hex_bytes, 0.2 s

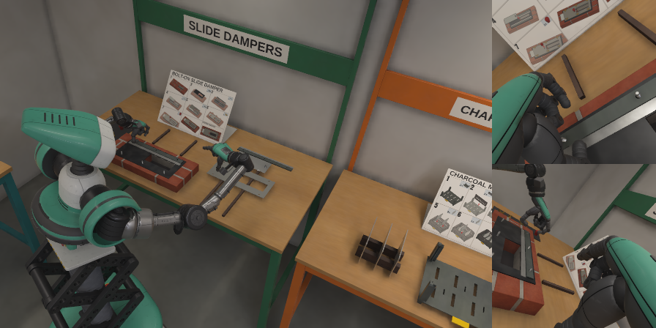R -64 1203 1405, -41 82 41, -57 -58 58, 72, tips 15 -12 123, 15 105 124, 6 43 78, -10 39 71, -22 39 63. L -430 1306 1640, 3 100 -2, -48 0 -87, 28, tips 16 -17 107, 16 -77 108, 6 -43 74, -10 -40 66, -22 -39 59. Base. Camera 1397, 5 66 75, 100 -8 0

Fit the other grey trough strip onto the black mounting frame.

80080080080080080050280384A80C7FE7B08088018047ED7FF80F7CC8097FC7F381F8007D181381283AB2B800800800800800800800800800800800800800800800800800800
